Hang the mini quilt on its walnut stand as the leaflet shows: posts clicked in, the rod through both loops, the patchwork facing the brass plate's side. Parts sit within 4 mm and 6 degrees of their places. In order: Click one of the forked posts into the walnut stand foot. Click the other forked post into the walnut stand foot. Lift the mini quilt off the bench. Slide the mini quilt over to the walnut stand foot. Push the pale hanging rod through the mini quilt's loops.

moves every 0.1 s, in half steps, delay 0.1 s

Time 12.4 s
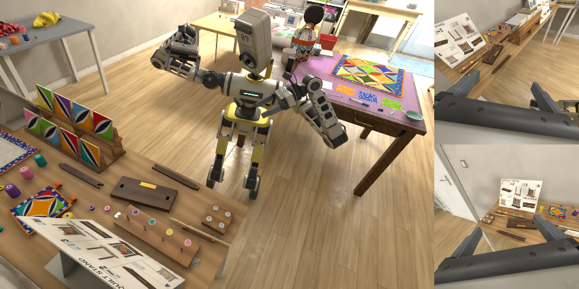C544 R471613470496539408401488499110e433641556 L551634443416553485499525597110e641661442

hold
R500496500 L500496500
R500486500e500486500 L500486500e500486500
R500472500e498472498 L500472500e500472500
R500460500e498460498 L500460500e502460500
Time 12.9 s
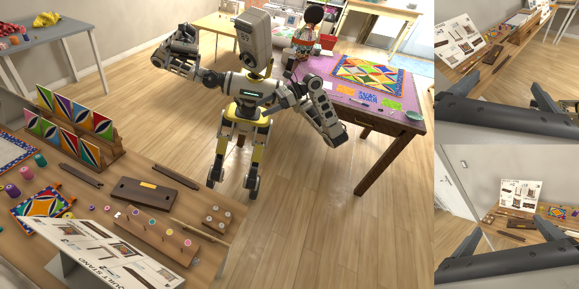C544 R471610470496538408401488499110e433637556 L551631443416553485499525597110e641658442

R500452500e502450502 L500452500e498452500
R500442500e505442507 L500442500e496444497
R500446500e503446505 L500446502e496448497
R500456500e500456500 L500456500e500456500
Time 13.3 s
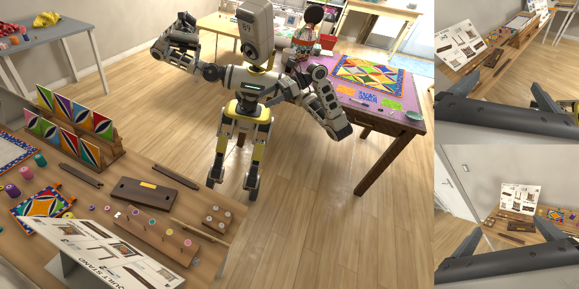C544 R471600470496538408401488499110e433629557 L551621443416553485499525597110e641650442

R500460500e498460498 L500460500e502460500
R500456500e500458500 L500456500e500456500
R500460500e500460500 L500460500e500460500
R500460500e500460500 L500460500e500460500
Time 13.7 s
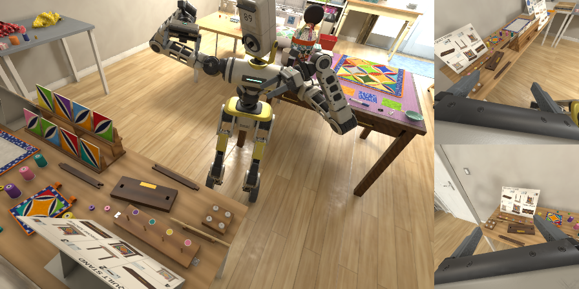C544 R471591470496538408401488499110e434619557 L551611443416553485499525597110e641641442

R500460500e500460500 L500460500e500460500
R500460500e500460500 L500460500e500460500
R500462500e500460500 L500460500e500460500
R500464500e497466495 L500464500e502462502
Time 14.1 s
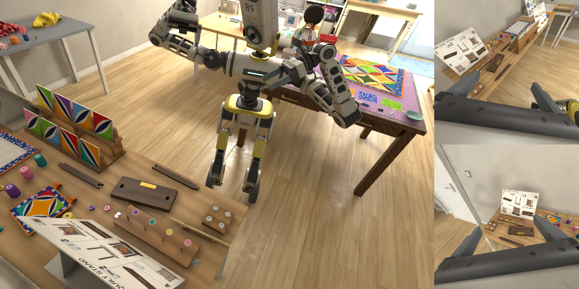C544 R471582470496539408401488499110e434610557 L551603443416553485499525597110e641632442

R500474500e494476491 L500476500e506472503
L500490500
R500498500
hold
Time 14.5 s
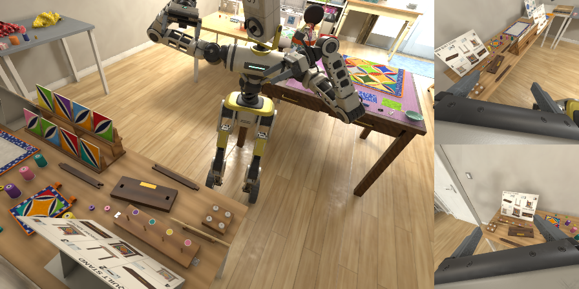C544 R471578470496539408401488499110e433606556 L551599443416553485499525597110e641626443

hold
L500498500
R500500498500500500460
R499510494502498500460
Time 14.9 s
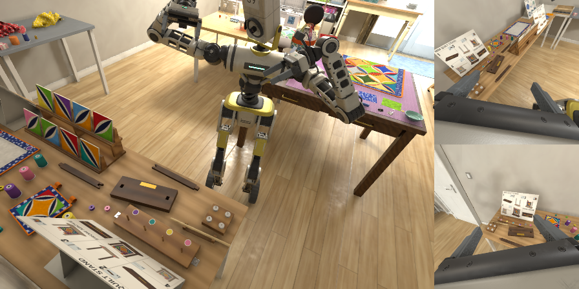C544 R471578470496538408401488499110e433605556 L551599443416553485499525597110e641626443

R498522489504494501460
R494542480507488503470
R490560469511482504500
R487578461515478507500
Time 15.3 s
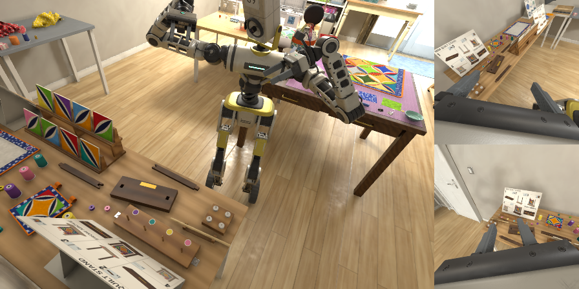C544 R470586466503543410401486490044e430613551 L551599443416553485499525597110e641626442

R486592457519474508500
R484596454521472508500
R482596454521472508500
R482594454519472508500
